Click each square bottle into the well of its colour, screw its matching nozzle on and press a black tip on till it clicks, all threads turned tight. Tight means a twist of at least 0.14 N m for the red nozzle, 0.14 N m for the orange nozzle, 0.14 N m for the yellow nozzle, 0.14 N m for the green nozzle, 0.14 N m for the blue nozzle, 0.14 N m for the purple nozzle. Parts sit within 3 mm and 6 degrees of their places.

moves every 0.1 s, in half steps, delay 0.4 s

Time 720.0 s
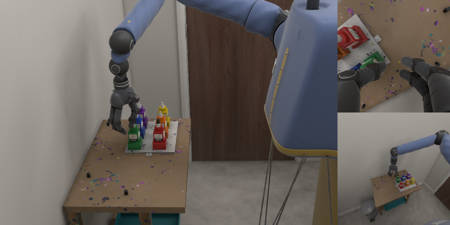C527 R441699600499600499434499425029t500473677i515525678m485524678e487575689

R503536405e471532423
R503536405499502503500e473536423
R504534402497502503500e476536420
R504536404e479538423
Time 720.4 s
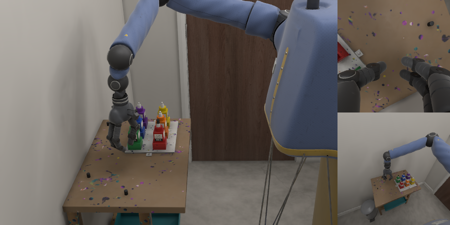C527 R441707579499600499434498425029t500473677i515525678m485524678e479581671

R502538409e482536420
R503538432e487538439
R503532457e491532461
R502524480
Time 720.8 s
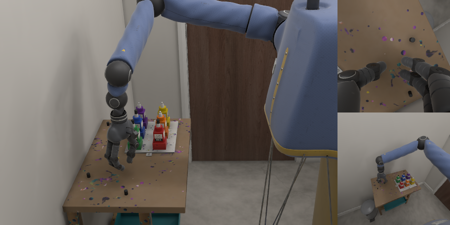C527 R441714562499600498433497426029t500473677i515525678m485524678e475586658

R503518491
R501510497
R501502497
hold
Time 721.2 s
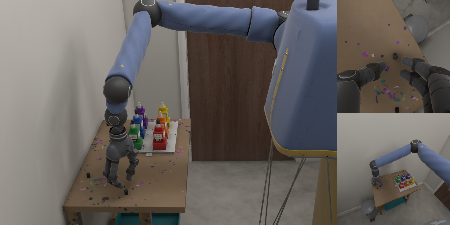C527 R441722547498600498433497426029t500473677i515525678m485524678e472593644

hold
R502514499t500505499i500496500m500496500
R503528501t500506499i500495500
R503528501t500506500i500495500m500495500
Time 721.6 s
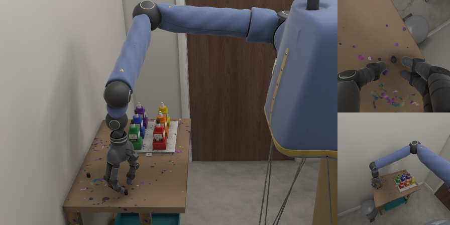C527 R441725546498600497433496426029t500473677i515525678m485524678e472595643

R502518499t500505500i500495500m500495500
Rt500504500i500495500m500495500
Rt500505500i500495500m500495500
Rt500505500i500495500m500495500
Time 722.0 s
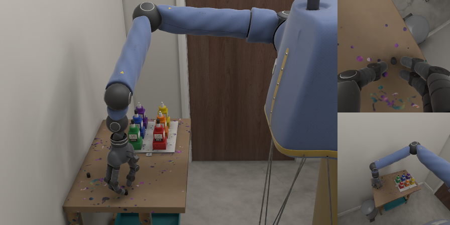C527 R441729547498600497433496426021t500478676i515521678m485521678e471598643

Rt500505500i500495500m500495500
Rt500505500i500495500m500495500
Rt500499500i500500499m500495500
Ri500500499m500495500
